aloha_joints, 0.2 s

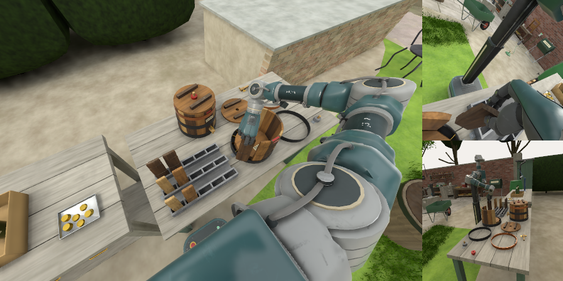R joints 60 79 -86 91 -64 85 54, 337 -379 250, -2 1 -100, -65 76 2, 10, tips 14 33 124, 23 57 126, 6 58 125, -10 42 56, -22 41 51. Torso joints 899. Base. Head -31 58. Camera 112 -43 836, 45 -27 -85, -52 -85 0
[1.039, 1.378, -1.503, 1.594, -1.110, 1.477, 0.948, 0.10, 0.014, 0.033, 0.124, 0.023, 0.057, 0.126, 0.006, 0.058, 0.125, -0.010, 0.042, 0.056, -0.022, 0.041, 0.051, 0.899, 0.000, 0.000, 0.000, -0.548, 1.008]

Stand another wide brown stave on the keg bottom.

[1.017, 1.379, -1.502, 1.510, -1.083, 1.464, 0.912, 0.00, 0.018, 0.058, 0.115, 0.021, 0.044, 0.121, 0.006, 0.047, 0.121, -0.010, 0.043, 0.056, -0.022, 0.042, 0.050, 0.899, 0.000, 0.000, 0.000, -0.548, 1.008]
